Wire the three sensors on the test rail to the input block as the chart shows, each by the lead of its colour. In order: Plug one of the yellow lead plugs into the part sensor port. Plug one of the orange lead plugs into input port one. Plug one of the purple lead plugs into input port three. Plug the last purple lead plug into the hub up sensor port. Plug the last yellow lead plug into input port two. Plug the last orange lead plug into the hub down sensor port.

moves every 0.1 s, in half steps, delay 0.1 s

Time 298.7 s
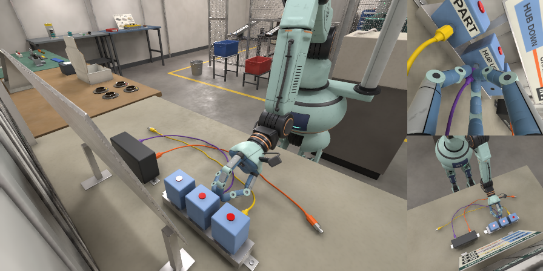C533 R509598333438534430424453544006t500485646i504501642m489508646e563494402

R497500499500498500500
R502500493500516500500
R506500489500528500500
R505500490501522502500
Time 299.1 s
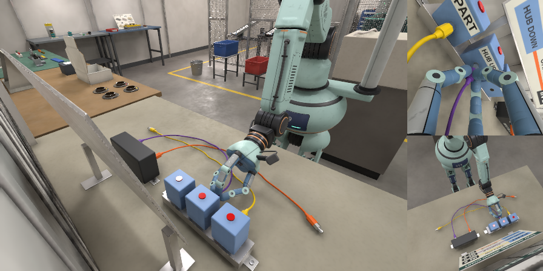C533 R509598333434535433426453549006t500485646i504501642m489508646e566494400

R500500496501508502500
R496500500500494500500
R494500502500486500500
R494500502500490500500
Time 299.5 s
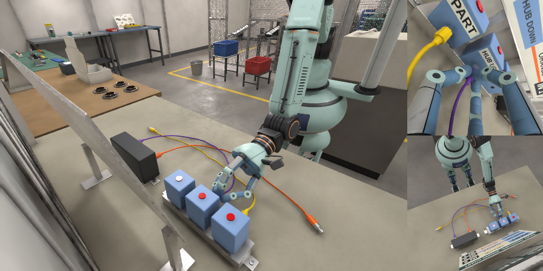C533 R509598332433535435427453550006t500485646i504501642m489508646e565494400

R496500500500496500500
hold
hold
Rt500506497i499500499m505493497
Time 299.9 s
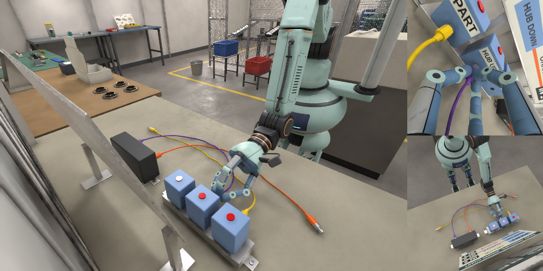C533 R509598333434535433426453548006t500485646i504501642m489508646e565494400

R497500499t500502499m502498499
R498504501500498500500t500499500i501501500m499501500
R497508499t500497500i503502501m497502500
R496510500500498500500t500497500i504502501m497501500
R496510501500496500500
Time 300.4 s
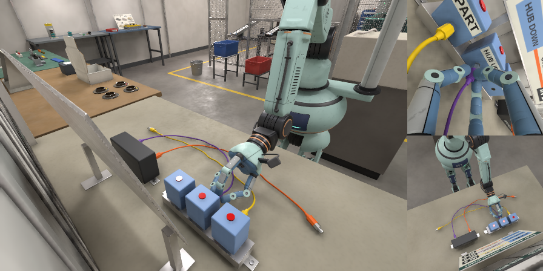C533 R508599333435535432426453547013t500482646i508503642m487510646e564495400

R496508501
hold
Ri498499499
Rt500505500i506505503m503497500
Ri506505504
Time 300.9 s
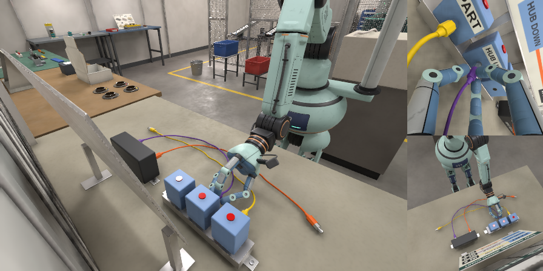C533 R508600333436534431425453546015t500481647i510504643m486510646e563496400

Rt500501500m503497500
Rt500498500m503497501
Rt500505498i496498498m504497498
Rt500513494i486492492m513492491
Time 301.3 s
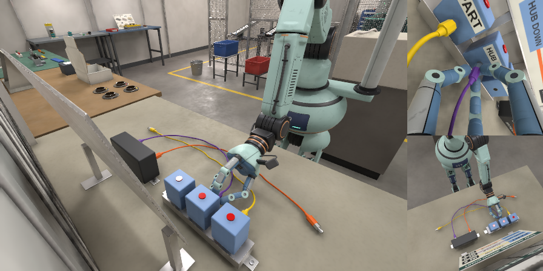C533 R508600333436535432425453546015t500484647i515508646m489507647e563496400

Rt500516493i483490490m516491489
Rt500516492i482490489m518488487
Rt500518490i479488486m520486484
Rt500519489i478487485m522485483
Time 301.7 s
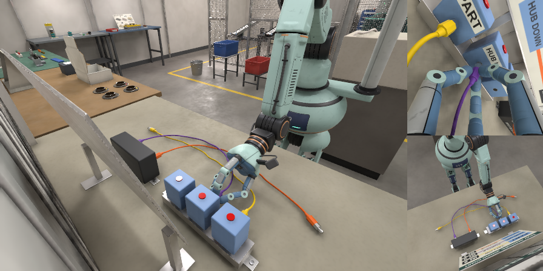C533 R508600332436535432425453546010t500487646i512508645m491507645e563496400

Rm521485483
R500500500500502500500t500523486i473484480m525483478
R501500497498508501500t500525484i471483476m528481475
R500502494498512501500t500526482i469482474m529481473
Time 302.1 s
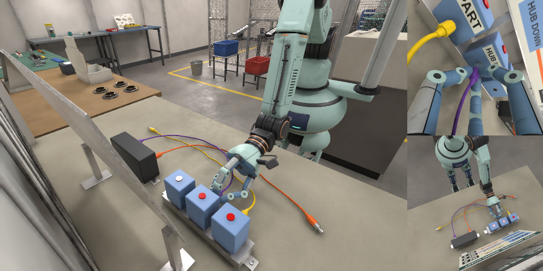C533 R508600332435534432426453547009t500487646i512507645m491507645e563496400

R497502493t500521487i475486481m524484480
R492502490500504500500i475486482m523484481
R489500487t500523485i472484478m526482477
R486500486t500526483i469482475m529480474
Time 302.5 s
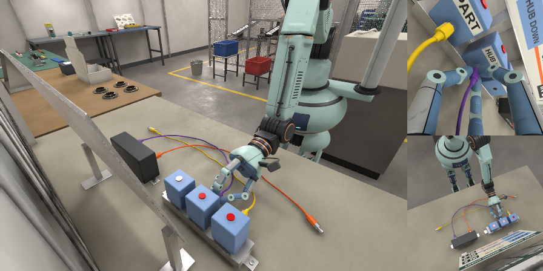C533 R508600331431533435429453552009t500488645i512507645m492507645e565497398

R483500485
R483500483
hold
R489500489i470482475m529481473
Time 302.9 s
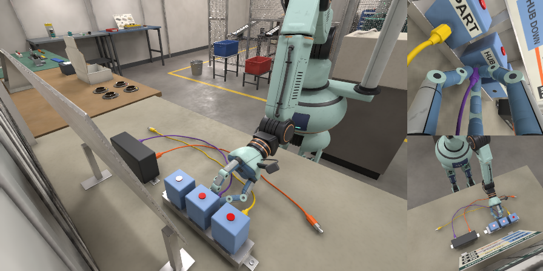C533 R507600331431533435429453552009t500488645i512507644m491507645e564498398

R493500494
R497502499
R500502500
R503502501
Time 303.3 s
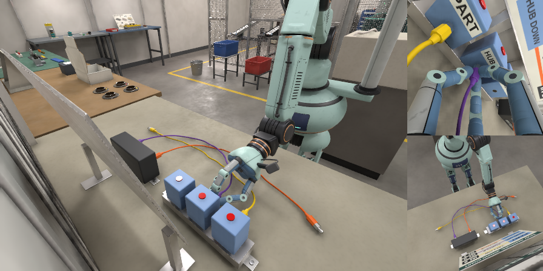C533 R507600331431533435429453552009t500488645i512507645m492507645e564497398

hold
R501502502
hold
hold
R500500500500500500500
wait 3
Rt500516491i480488486m519487486
Rt500503498i496498498m504498498
Rt500498500i501501500m499501500
Rt500497500i503502500m497502500
